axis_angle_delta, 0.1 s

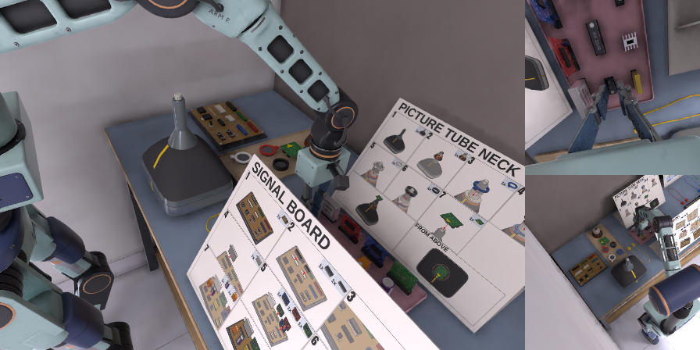R 599 -225 44, 0 2 -100, -100 -3 0, 20. Base. Camera 181 -629 624, 43 64 -64, 86 -51 6

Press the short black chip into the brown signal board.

position: 0.0 0.0 -0.1; rotation: -0.34 -0.94 0.06 0.2
